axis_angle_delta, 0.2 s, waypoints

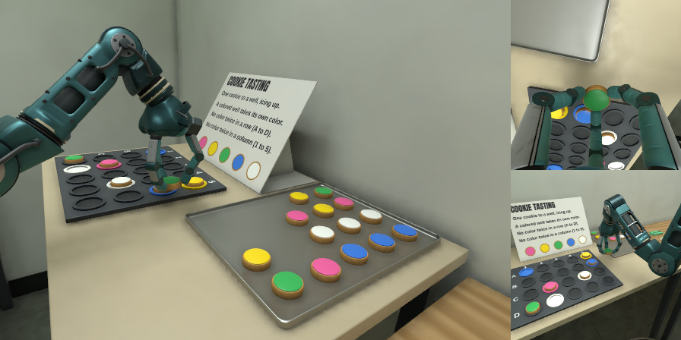R 418 10 73, 1 -1 -100, -88 48 -2, 40, tips 0 -28 152, 25 14 152, -24 14 152. Base. Camera 140 -502 296, 67 66 -33, 72 -70 5

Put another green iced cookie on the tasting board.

position: -2.3 4.8 -0.6; rotation: 0.14 0.18 0.97 3.1; gripper: 2.5; thumb: 0.0 0.7 -0.2; index: -1.0 -0.5 -0.4; middle: 1.0 -0.5 -0.4
base: 0.0 0.0 0.0
